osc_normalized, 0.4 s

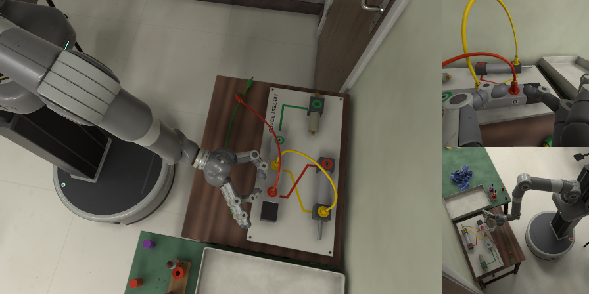R 751 -109 101, 96 -13 -24, -13 -99 0, 28, tips 0 -27 157, 30 125 157, 0 24 160, -30 123 158. Camera 714 -340 1008, -11 33 -94, 97 23 -3

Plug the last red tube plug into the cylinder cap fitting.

[-0.134, 0.134, -0.001, 0.000, 0.000, 0.000, 0.64, 0.000, 0.000, 0.000, 0.000, 0.000, 0.000, 0.000, 0.000, 0.000, 0.000, 0.005, -0.007]
